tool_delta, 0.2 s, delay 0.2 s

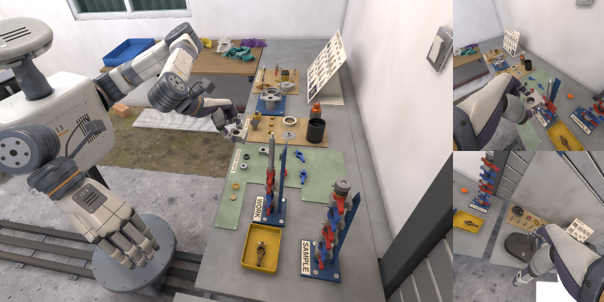R -221 429 258, 0 100 0, 88 0 -48, 96, tips 15 -12 123, 21 106 124, 4 106 125, -13 107 122, -28 104 102. L -13 455 574, 43 87 -24, -49 0 -87, 15, tips 15 -25 124, 15 -66 125, 7 -45 62, -10 -43 56, -22 -42 51. Camera 833, -6 67 74, 100 9 0

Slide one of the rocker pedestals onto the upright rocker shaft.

R500500500 L571458514504500494485t502482495i503518494m500500500r500500500l501501500
